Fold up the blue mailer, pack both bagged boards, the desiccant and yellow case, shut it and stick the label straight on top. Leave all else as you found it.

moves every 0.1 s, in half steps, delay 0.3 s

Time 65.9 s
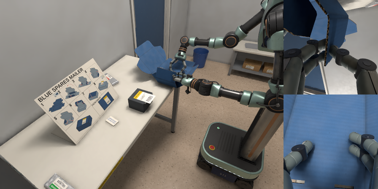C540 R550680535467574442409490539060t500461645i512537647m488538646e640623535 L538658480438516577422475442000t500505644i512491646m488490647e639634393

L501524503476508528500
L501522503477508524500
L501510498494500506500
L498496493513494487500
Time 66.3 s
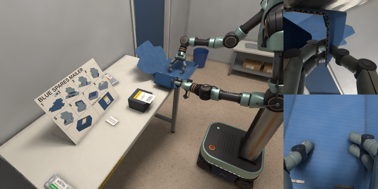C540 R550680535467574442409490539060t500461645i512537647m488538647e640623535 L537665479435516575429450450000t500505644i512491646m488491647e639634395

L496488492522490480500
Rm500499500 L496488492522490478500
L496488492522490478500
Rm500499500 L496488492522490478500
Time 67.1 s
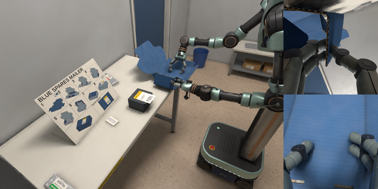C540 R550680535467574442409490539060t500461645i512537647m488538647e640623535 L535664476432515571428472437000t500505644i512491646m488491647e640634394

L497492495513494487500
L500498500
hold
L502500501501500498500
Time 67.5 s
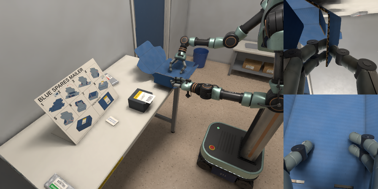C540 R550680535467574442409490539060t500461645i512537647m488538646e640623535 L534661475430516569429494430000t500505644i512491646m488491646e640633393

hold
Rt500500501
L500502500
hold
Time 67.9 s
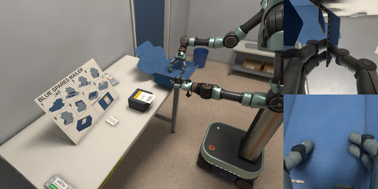C540 R550680535467574442409490539059t500461646i512537647m488538646e640623535 L534661475429516569430495429000t500505644i512491646m488492646e641633393

L501502498501498498500t500489495i500510496m500510496
L501502498504496495500t500501500i500501500m500501500
L501500498506496494500t500501500i500499500m500499500
L499500497507496492500t500502500i500497500m500498500
L499500497507496492500t500503499i500496499m500496499
Rt500499500 L499500497507496492500t500509500i500492500m500492500
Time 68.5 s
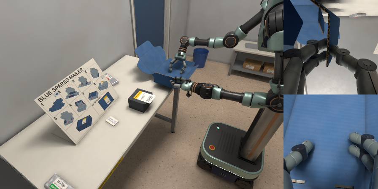C540 R550680535467574442409490539059t500461646i512537647m488538646e640623535 L534661474428516568431499428000t500508645i512490647m488490647e641633393

L508498490506498496500t500519500i500485500m500484500
L525492477t500518500i500486500m500485500
L539490465t500512500m500490500
Rm500500501 L544490462500500500500
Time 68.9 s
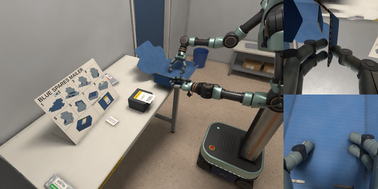C540 R550680535467574442409490539059t500461645i512537647m488538646e640623535 L534661473428517567433506426012t500514645i512484647m488485646e642633392

L531490472
Rt500499501 L514494490
L502498501
hold
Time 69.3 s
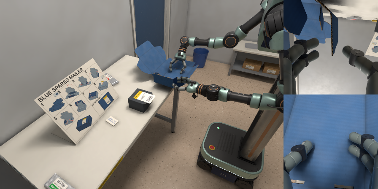C540 R550680535467574442409490539059t500461645i512537647m488538647e640623535 L543659465428516567433506426040t500529645i512472646m488472647e647627383

Rm500501500
hold
Rt500499501 L496496499501496498500
L491488495505492497500
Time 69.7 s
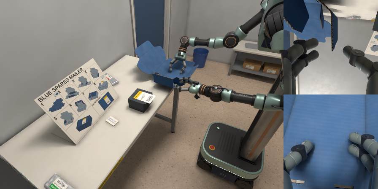C540 R550680535467574442409490539059t500461645i512537647m488537647e640623535 L543659465428516567433506426040t500529645i512472646m488472647e648627382

L487478489510490497500
L482472483513486494500
Rt500499501 L478464478515480492500
L475456475520476492500
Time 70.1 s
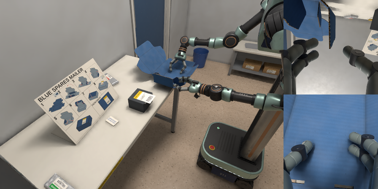C540 R550680535467574442409490539060t500461645i512537647m488538647e640623535 L541656464425515564437510423040t500529645i512472646m488472647e648627382

L474450470524474491500
L476446466529470489500
L477442461532468488500
L483442456535466484500
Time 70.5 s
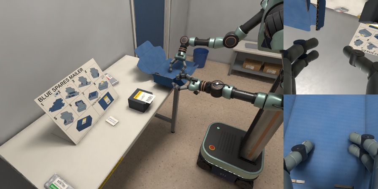C540 R550680535467574442409490539059t500461646i512537647m488538647e640623535 L535646456415511551454529416040t500529645i512472646m488472647e647626379

L487440451539464484500
L493444451544464483500
L500446451546464482500
L506456451547464480500
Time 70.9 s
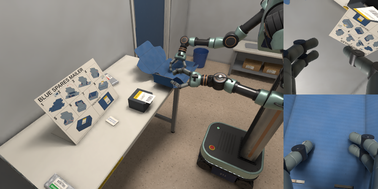C540 R550680535467574442409490539059t500461646i512537647m488538647e640623535 L532635447406511533477552418040t500529645i512472646m488472647e646624376

L508476458544464475500
L504508476539470467500
L501536498531480460500
L501550517522492459500
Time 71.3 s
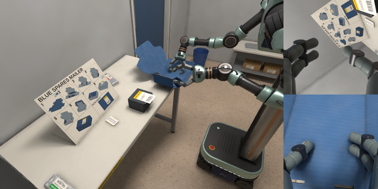C540 R550680535467574442409490539059t500461646i512537647m488538647e640623535 L532626436403520513508579439040t500529645i512472646m488472647e644622373

Rt500498501 L503552528518498460500
L511550537518502460500
L517544544517508462500
L522536548515510463500
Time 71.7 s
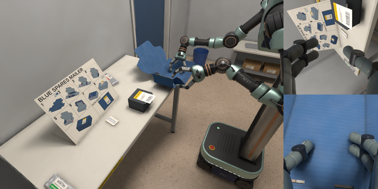C540 R550680535467574442409490539060t500461646i512537647m488538647e640623535 L533638439414549511541581458040t500529645i512472646m488472647e639627378

L524530548512512464500
L528522548512516466500
L531516546513518468500
L528510541511516474500
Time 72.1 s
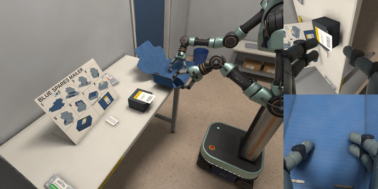C540 R550680535467574442409490539060t500461646i512537647m488538647e640623535 L539646450432569523559571462040t500529645i512472646m488472647e634631384

L528506537508516477500
Rt500499500 L526504534507514479500
L522500529505512485500
L518498521504510489500
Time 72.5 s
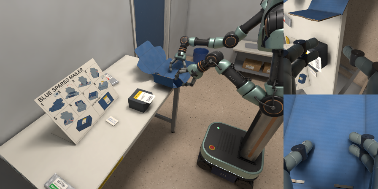C540 R550680535467574442409490539060t500461646i512537647m488538647e640623535 L546648459450579536567562459040t500529645i512472646m488472647e628632387

L512498515505508491500
L508498509504506495500
hold
hold
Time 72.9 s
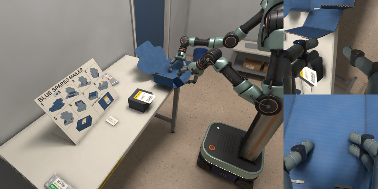C540 R550680535467574442409490540060t500461645i512537647m488538647e640623535 L549648463459581542569558457040t500529645i512472646m488472647e626633389

R511492504504504501500m500499500 L488504534499506485500
R519472513504508499500 L476506566499514472500
R525468532508510496500 L470504581498518468500
R537484546511512491500t500501500 L476506578498520468500
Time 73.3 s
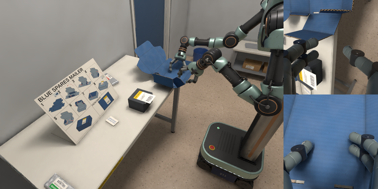C540 R551680535467575443409490540060t500460645i512537647m488538647e641624534 L549649466464583543571554455040t500529645i512472646m488472647e623635393

R543490553514512490500m500501500 L478504577499520466500
R543492553515512488500 L477504575499518466500
R542492557518512485500 L474506578499518466500
R541496560520510484500 L474512576500516468500
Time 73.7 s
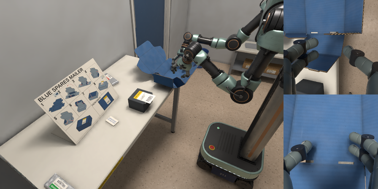C540 R559675546467582454413492549060t500460646i512537647m488538647e648628534 L543651486496589545575532442040t500529645i512472646m488472647e607637419

R536496561523506482500 L478530577499516472500
R533498560527504484500 L485550575499514477500
R522498558528502486500 L496572562501508485500
R510500558527502488500 L504588544
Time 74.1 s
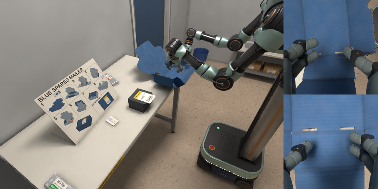C540 R568675559475592470415495553060t500460646i512537647m488538647e651629537 L538656503522588542572514433040t500529645i512472646m488472647e592629437

R476498557522502497500 L508592526
R440500553514500509500 L505586510
R421500551512500515500 L501566503
R421500547509500516500 L501544498
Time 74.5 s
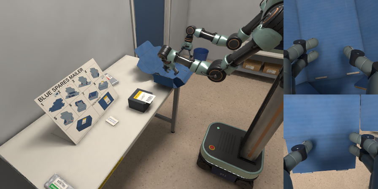C540 R568675571480597485416491553060t500460646i512537647m488538647e648627540 L539672512528586542571511431040t500529645i512472646m488472647e590625445

R451498528507500511500 L501518496
L502516494t500500501
R498502499 Li500502500m500502500
Lt500497500i500504499m500505499
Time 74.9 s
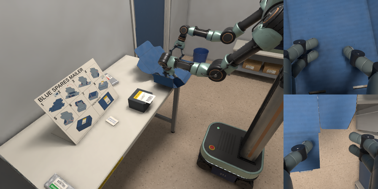C540 R553675581472596492417480552060t500461646i512537647m488538647e638618546 L539680513527586542571511431040t500528644i512472646m488472647e590625445

Lt500495500i500506499m500507499
Li500504499m500506499
R498500499 Lt500496500i500501500m500504500
R496500499 Lt500497500i500499500m500502500
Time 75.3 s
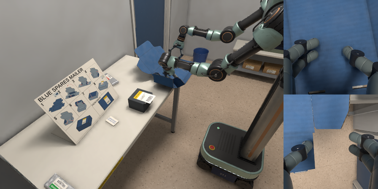C540 R553676581471595492417479552060t500461646i512537647m488538647e638618546 L539680512528586542572511431036t500528644i512476646m488473646e589625445

Lt500498500i500498500m500501500
Lt500499501i500497501m500500501
Lt500500501
Lm500499500
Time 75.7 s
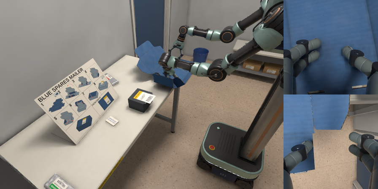C540 R552676581471595492417479552060t500461646i512537647m488538647e638618546 L539680512527586542572511431036t500528645i512475646m488474646e589625445

R493500489495498503500 Li500499500
R481502468482496511500 Lt500500501i500499500
R484502452475494513500
R505502447477494507500 Lt500501501i500499500
R527500444479496499500
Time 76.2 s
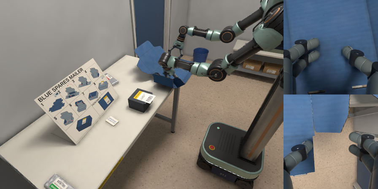C540 R550676576466593483417479552060t500461646i512537647m488538647e638618546 L539680512528586542572511431037t500528645i512473646m488474646e589625445

R546498446483498494500
R551496443484500492500
R545498435481498494500
R526500429480498497500
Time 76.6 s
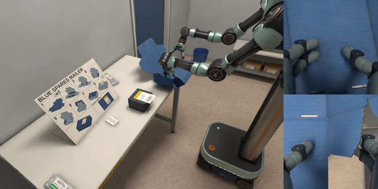C540 R557676564467590470416487553061t500461646i512540647m488538647e643623543 L539680512528586542572510431037t500528645i512473646m488474646e589625445

R503502423477498505500i500496500 Lm500498501
R478504429480498510500
R453504446483498511500i500496500
R443506464487498508500
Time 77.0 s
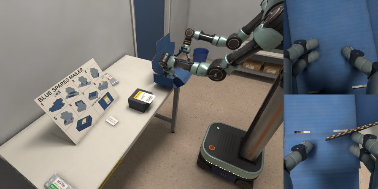C540 R560676549467583456416494554061t500461646i512538647m488538647e649628536 L539680512528586542572511431037t500528645i512473646m488474646e589625445

R442508485490498505500
R469504498i500501500
R530492510505500497500i500502500 L501516496499500502500
R575488523513502492500
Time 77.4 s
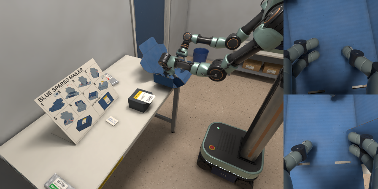C540 R549677542463577448415495553059t500461646i512536647m488538647e641624536 L539680512528586542572511431037t500528645i512473646m488474646e589625445

R585490543521502488500i500502500
R575494559526502486500
R558496564527502482500
R552498560530502479500
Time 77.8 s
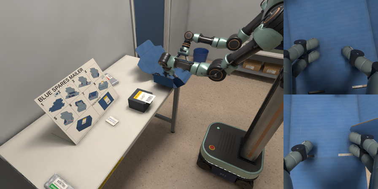C540 R563675549467585458416494553060t500461646i512537647m488538647e650629534 L539680512527587542572511431037t500528645i512473646m488474646e589625445

R555498550530502481500
R564498528525500483500
R579500491516500491500
R580500457503500497500
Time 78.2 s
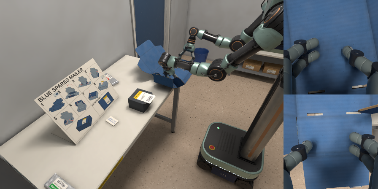C540 R576675561479595478416494553060t500461646i512538647m488538647e655631535 L539680512528586542572511431037t500528645i512473646m488474646e589625445

R556500441490500503500
R519502443482498509500
R476504464479498512500
R445504488482498511500
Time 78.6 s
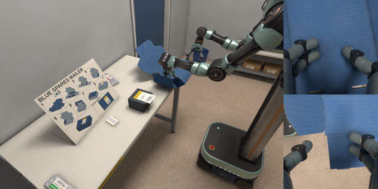C540 R590675554480596479416494553060t500461646i512538647m488538647e668637526 L539680512527587542572511431037t500528645i512473646m488474646e589625445

R425502508487500508500
R417500520489500507500
R418500517489500507500
R422500501487500508500
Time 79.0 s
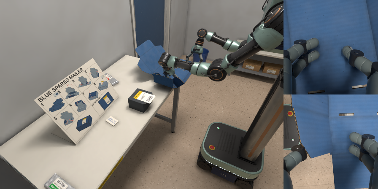C540 R580675549473590467415495553061t500460646i512538647m488538647e663635529 L539680512527587542572511431037t500528645i512473646m488474646e589625445

R429500472483498511500t500502500
R447502446483500513500t500503500
R473504432483500511500
R498508430484500509500
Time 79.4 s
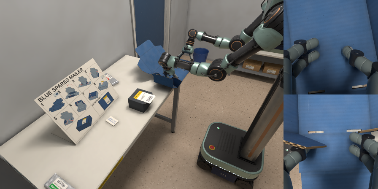C540 R562676548468584456415495553061t500460646i512538647m488538647e650629535 L539680512528587542572511431037t500528645i512473646m488474646e589625445

R517510438484500509500
R518504460489500509500
R496486505500500500500
R477468537511500493500t500498499
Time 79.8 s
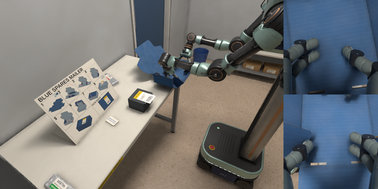C540 R561677534462575446416495553058t500463646i512538647m488538647e653631528 L539680512528586542572511431037t500528645i512473646m488474646e589625445

R478454541511500493500
R492444531506500496500t500498500
R504434520505500497500
R516432516505500497500
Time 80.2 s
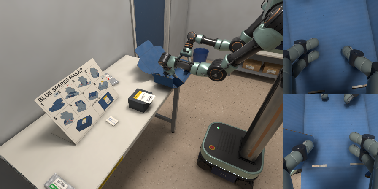C540 R558669540464579450415495553060t500461645i512538647m488538647e649629530 L539680512528586542572511431037t500528645i512473646m488474646e589625445

R524442523509500492500
R531458538514502490500
R536474550518502489500
R539498553517498489500
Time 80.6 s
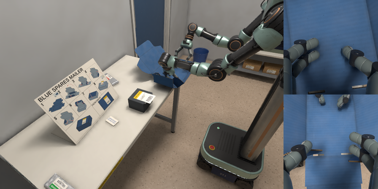C540 R562656545467583456415495553061t500460645i512538647m488538647e648629533 L539680512528586542572511431037t500528645i512473646m488474646e589625445

R538526551504492493500
R532550536490488499500
R518560517477486505500
R504562499471484509500
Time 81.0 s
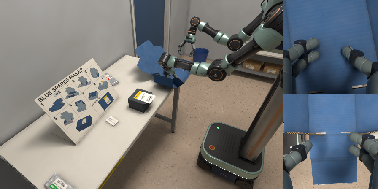C540 R571658556473588460413496550061t500460645i512538647m488538647e651629539 L539680512528586542572511431037t500528645i512473646m488474646e589625445

R501564492469484511500
R501556492471488509500
R499530496483494507500
hold
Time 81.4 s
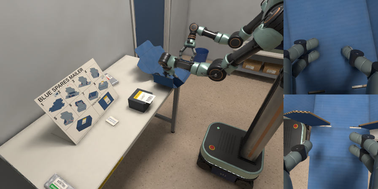C540 R573670556474577442409500541061t500460645i512538647m488538647e655628547 L539680512527587542572511431037t500528645i512473646m488474646e589625445

hold
hold
L502516494 B501500500
L504516489 B503499499
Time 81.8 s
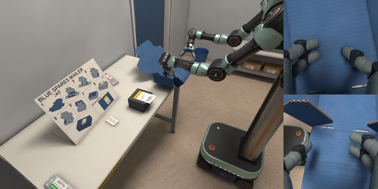C540 R573674555473572436408500538061t500460645i512538647m488538647e654627549 L539680512527587542572511431037t500528645i512473646m488474646e589625445

L506516483 B505497499
L510516478 B507496498
L512516472499498502500 B509495498
L515516469 B511495497
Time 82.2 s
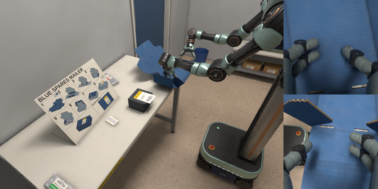C540 R572674557473572436408500539061t500460645i512538647m488538647e654627550 L539680512528586542572511431037t500528645i512473646m488474646e589626445

L516516465 B513494497
L516516465500498500500 B513494497
L515516463 B513493496
L515516463499498502500 B513493496
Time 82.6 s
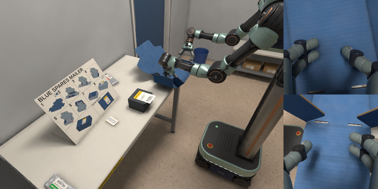C540 R570674562472572436408500540061t500460645i512538647m488538647e652627554 L539680512527586542572511431037t500527645i512473646m488473646e590629446

L515516467 B512494497
L515516469 B511495497
L514516471 B510495497
L510516476 B508496498
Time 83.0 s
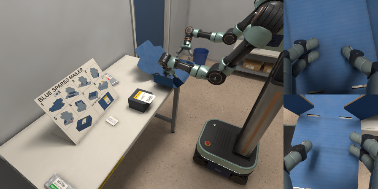C540 R568674568472572436409500540061t500460645i512538647m488538647e649627560 L539680512527587542572511431037t500528645i512473646m488474646e590632446

L508516482499498502500 B506497499
L506516487
hold
hold
